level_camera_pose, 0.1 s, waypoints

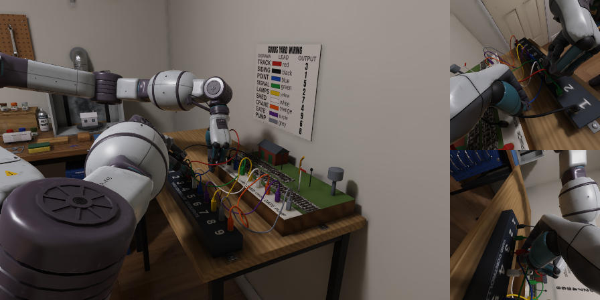R -112 363 855, 64 71 29, -27 -15 95, 0, tips 21 44 152, 24 70 155, 9 56 79. L -37 378 918, -16 98 9, -35 -14 93, 0, tips 22 -47 154, 25 -65 155, 9 -55 79. Base. Camera 445, 0 33 94, 100 -1 0
R472591464564571529473485595000t500500500i500500500m500500500 L491594480484598509465486593000t500500500i500500500m500500500 B500500500

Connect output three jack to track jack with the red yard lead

R472592464564571529473485595000t503520493i503479492m500499501 Lt501485495i503515494
